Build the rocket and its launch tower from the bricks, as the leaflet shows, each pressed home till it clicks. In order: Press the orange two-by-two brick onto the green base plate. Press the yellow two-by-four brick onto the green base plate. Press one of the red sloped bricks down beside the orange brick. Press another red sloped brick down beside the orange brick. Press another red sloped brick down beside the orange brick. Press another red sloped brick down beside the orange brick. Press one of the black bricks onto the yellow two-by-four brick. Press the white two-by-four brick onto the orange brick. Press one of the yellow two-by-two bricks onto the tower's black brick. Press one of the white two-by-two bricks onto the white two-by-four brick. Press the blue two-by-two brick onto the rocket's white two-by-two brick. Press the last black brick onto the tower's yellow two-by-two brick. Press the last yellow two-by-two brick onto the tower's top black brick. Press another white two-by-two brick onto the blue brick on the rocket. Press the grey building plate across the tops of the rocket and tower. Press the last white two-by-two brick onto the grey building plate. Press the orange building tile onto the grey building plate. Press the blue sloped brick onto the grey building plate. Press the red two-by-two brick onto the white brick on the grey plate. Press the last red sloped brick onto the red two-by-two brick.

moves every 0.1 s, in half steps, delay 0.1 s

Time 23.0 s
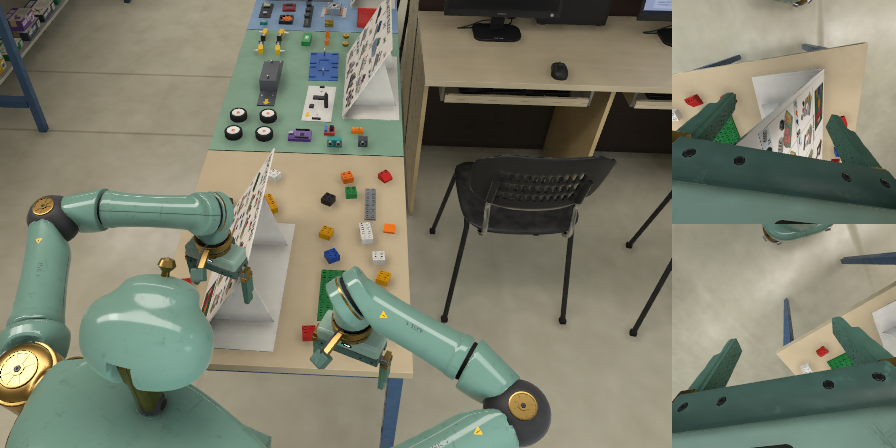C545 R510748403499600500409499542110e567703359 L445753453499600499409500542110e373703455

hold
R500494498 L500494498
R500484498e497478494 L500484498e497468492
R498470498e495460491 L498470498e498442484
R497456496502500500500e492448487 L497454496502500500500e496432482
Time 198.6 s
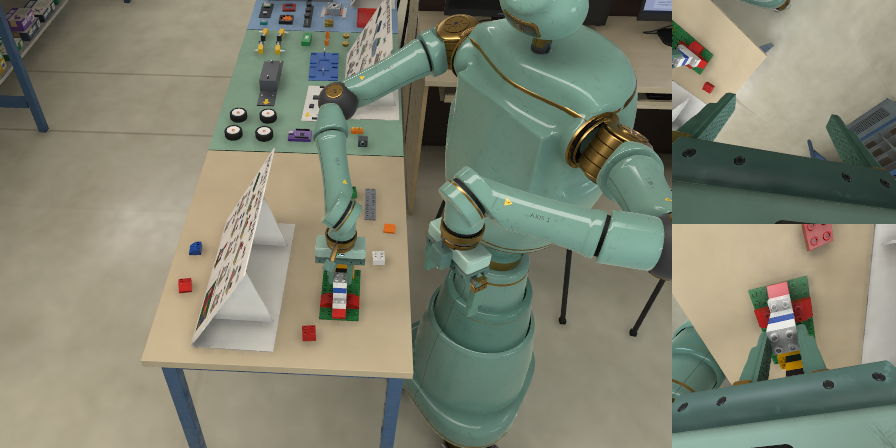C545 R507784487500600500400500507031e505705555 L554717425501600500547500411110e621661399

R500488502
hold
hold
R500498500
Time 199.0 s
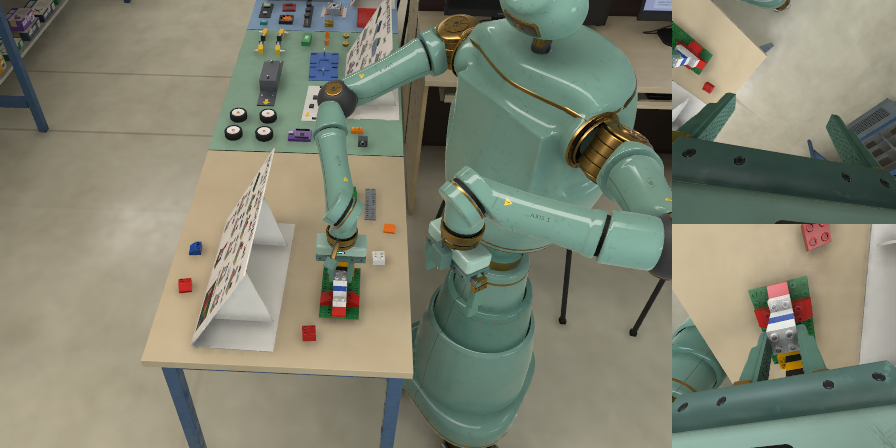C545 R507782487500600500400500507031e504704556 L554717425501600500547500411110e621661399

hold
R500494502
R503492504
R502496502500500498500
R500500502
R502502500
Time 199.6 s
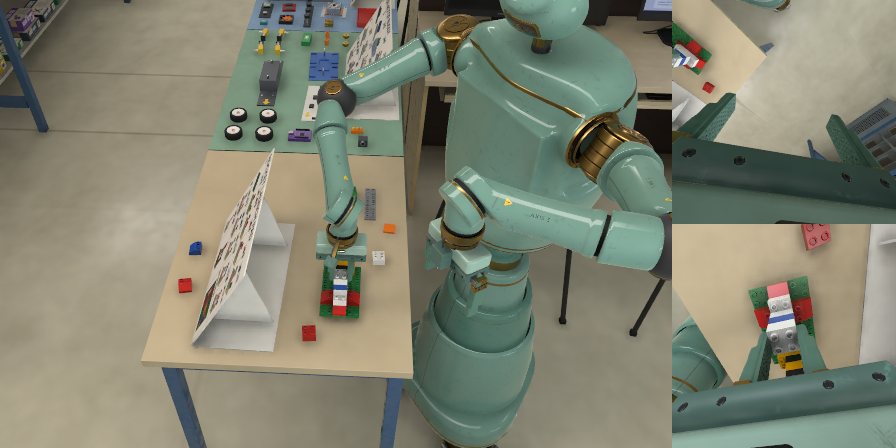C545 R507781487500600499400500506031e504703556 L554717425500600500547500411110e621661399

hold
R500498502
R499498504
R498498502
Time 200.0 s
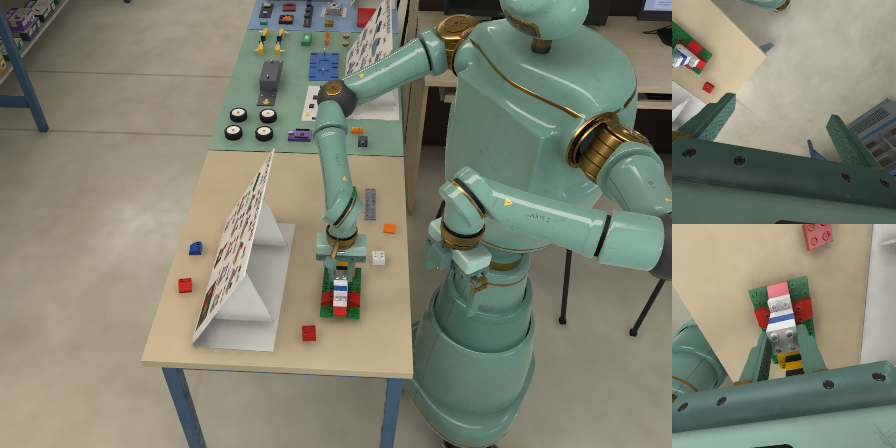C545 R507782487501600499400501506031e504704556 L554717425501600500547500411110e621661399

R500498498
R502498498
R504500499
R504510501
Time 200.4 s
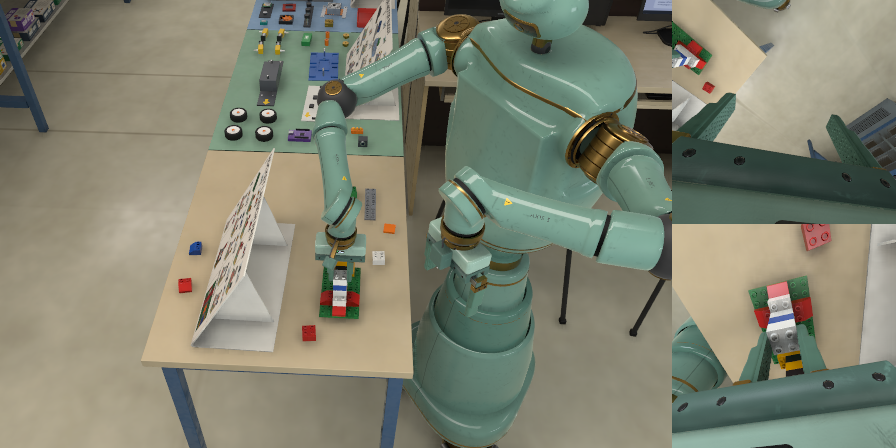C545 R507782487501600499400501507031e504703556 L554717425501600500547500411110e621661399

R500516502
R498512502
hold
R498496500
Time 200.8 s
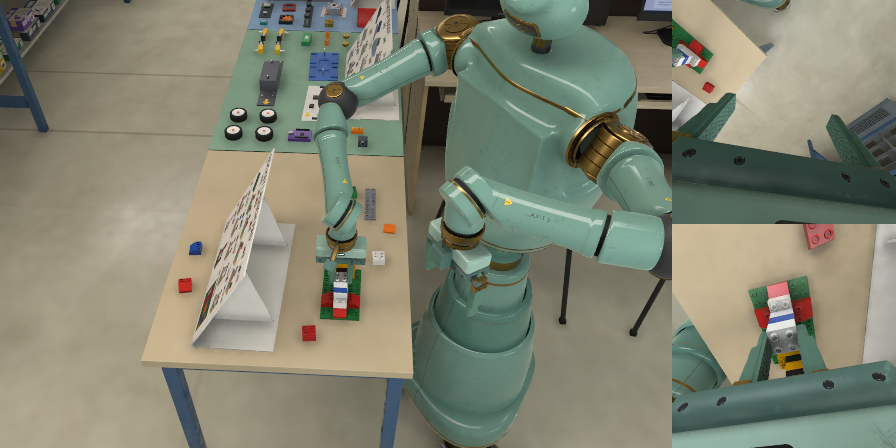C545 R507784487501600500400501507031e505705556 L554717425500600500547500411110e621661399

R498490500
R500490500
hold
hold
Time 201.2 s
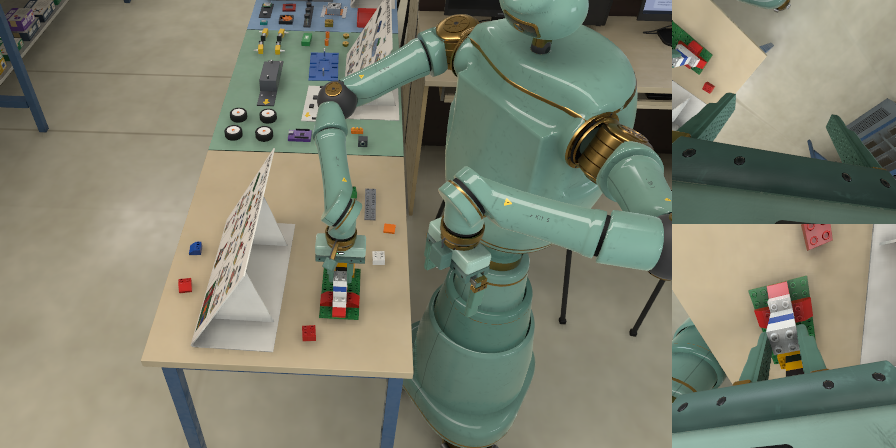C545 R507783487501600499400501506031e505704556 L554717425501600500547500411110e621661399

hold
R500486500
R500476500
R500480502
hold
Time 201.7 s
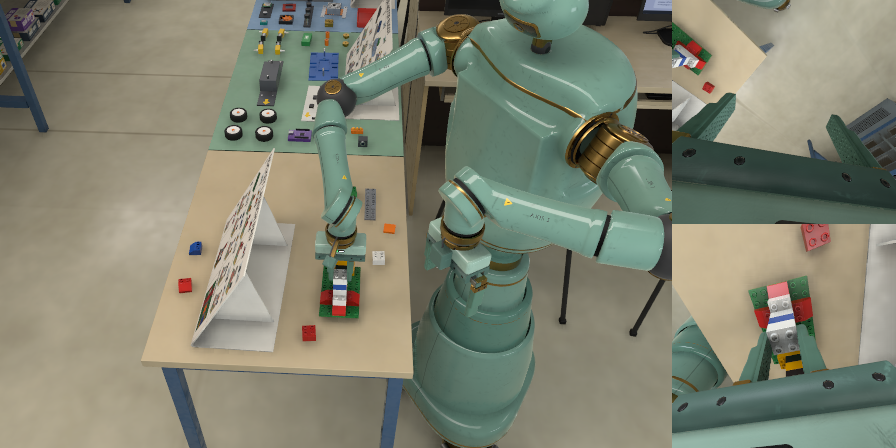C545 R507780487500600499400500506031e504703556 L554717425501600500547500411110e621661399

hold
hold
R502494502
R502490502500500502500
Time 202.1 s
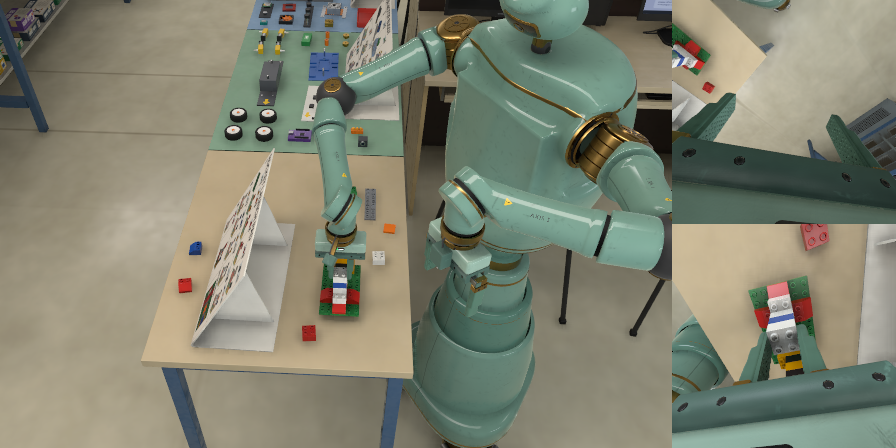C545 R507779487501600499400501506031e504702556 L554717425501600500547500411110e621661399

R502494502
R502502502
R504502499
hold
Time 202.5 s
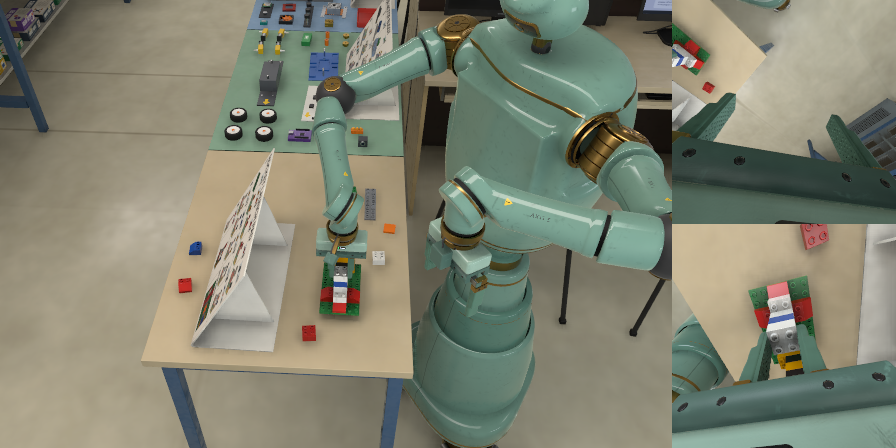C545 R507779487500600500400500507031e504702557 L554717425501600500547500411110e621661399

R500498502
R497498504
R496500501
R499498496
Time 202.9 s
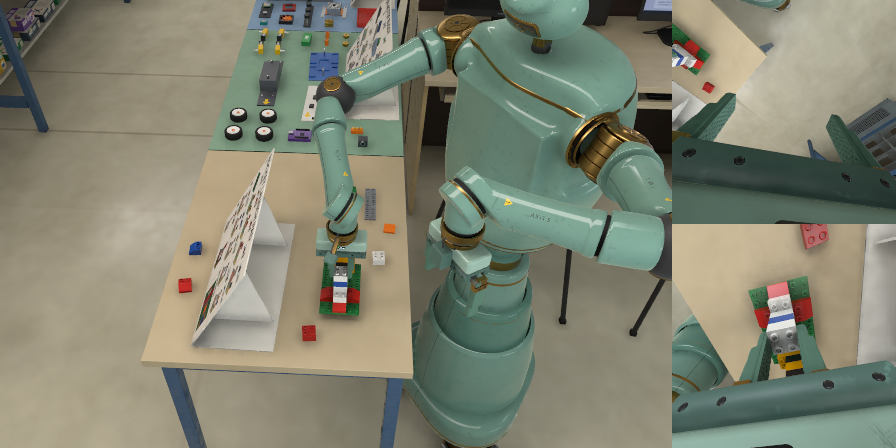C545 R507779488500600499400500506031e503702557 L554717425500600500547500411110e621661399

R504498497e502508500
R506500501
R503510504
R500516502
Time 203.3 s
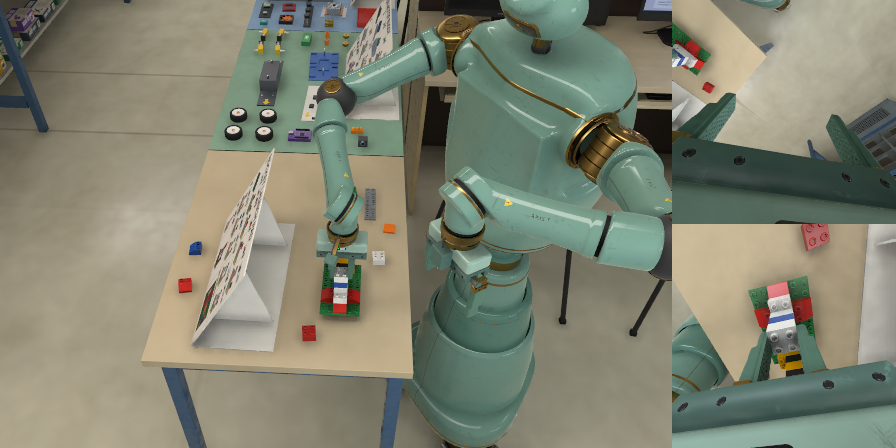C545 R507779487500600499400500506031e504703557 L554717425501600500547500411110e621661399

R500514502
R500502500
R498492500
R500486502
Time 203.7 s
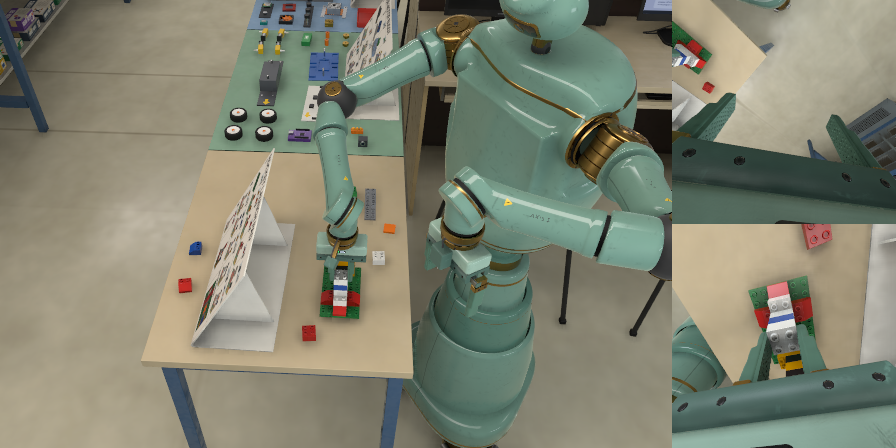C545 R507782487500600499400500506031e504704556 L554717425501600500547500411110e621661399

R500488502
hold
hold
hold
R500494502
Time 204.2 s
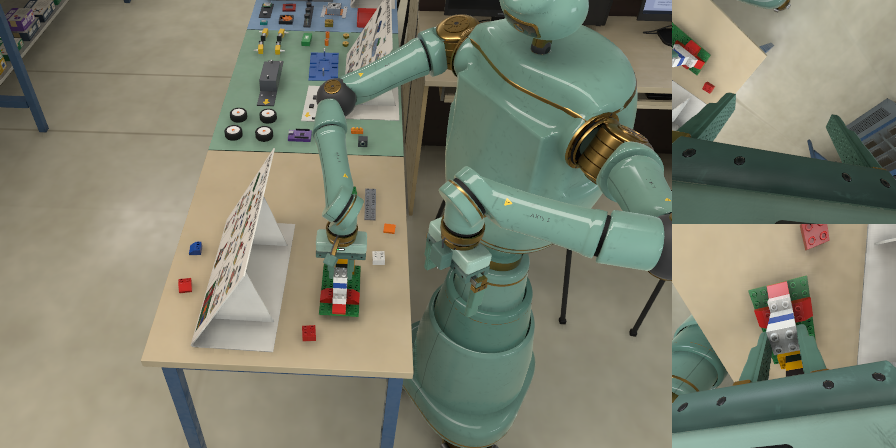C545 R507780487500600499400500507031e504703557 L554717425501600500547500411110e621661399

R500492502
hold
R500500502
R502502500
